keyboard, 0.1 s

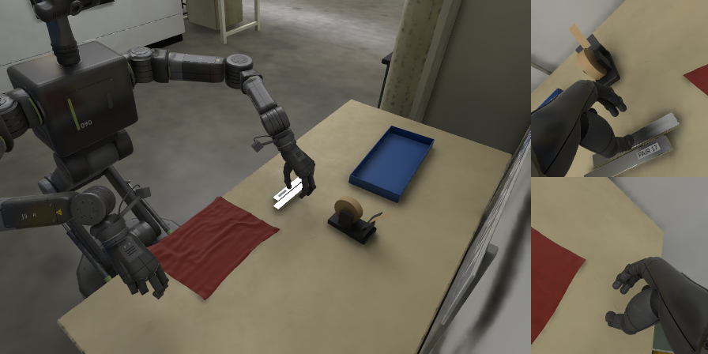R -256 708 465, 0 100 0, 78 0 -63, 36, tips 15 21 125, 24 72 125, 6 72 125, -10 40 66, -21 39 60. L 98 740 819, -1 100 0, -76 -1 65, 38, tips 15 -20 125, 24 -73 126, 6 -74 126, -10 -40 66, -21 -39 59. Base. Camera 1592, 0 64 76, 100 0 0

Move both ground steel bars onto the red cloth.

L> a11 s7
